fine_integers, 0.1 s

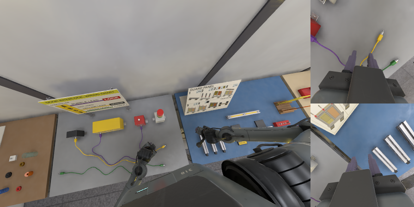R 145 -358 935, 16 -16 -97, -69 -72 0, 36. L 156 28 893, 9 -21 -97, -93 -36 -1, 36. Base. Camera 209 -17 1761, 30 -10 -95, -33 -94 0
14460,-35760,93549,28190,-11380,3236,3598,15584,2804,89344,24769,-17021,2859,3598,0,0,0

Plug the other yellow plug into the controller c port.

14463,-35776,93562,28194,-11382,3233,3598,13625,-2214,88044,23859,-18141,2760,3598,0,1,1
